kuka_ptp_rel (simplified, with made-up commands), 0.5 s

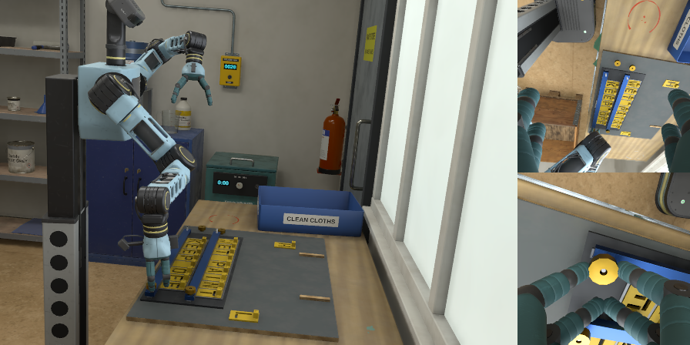R joints 47 -2 98 100 -42 -92 161, 248 -550 53, 8 3 -100, -13 99 2, 20, tips 18 -18 130, 19 18 131, -19 6 127, -19 -6 128. L joints 149 66 -114 133 -44 80 64, 301 140 445, -1 -34 -94, 100 0 -1, 112, tips 19 66 131, 19 -66 131, -19 -66 131, -19 66 131. Torso joints 846. Base. Camera 330 -1801 652, 12 97 -23, 99 -10 7

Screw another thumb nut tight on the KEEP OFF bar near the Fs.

R: PTP_REL {A1 -0.64, A2 -0.28, A3 -0.75, A4 0.22, A5 0.30, A6 -0.85, A7 -3.13}
R: GRIP(27.6)
R: SET_thumb({thumb_x -0.1, thumb_y -15.7, thumb_z 4.0})
R: SET_index({index_x -1.0, index_y 22.2, index_z 7.2})
R: SET_middle({middle_x 0.0, middle_y 10.3, middle_z 3.3})
R: SET_ring({ring_x 0.0, ring_y -9.9, ring_z 2.4})
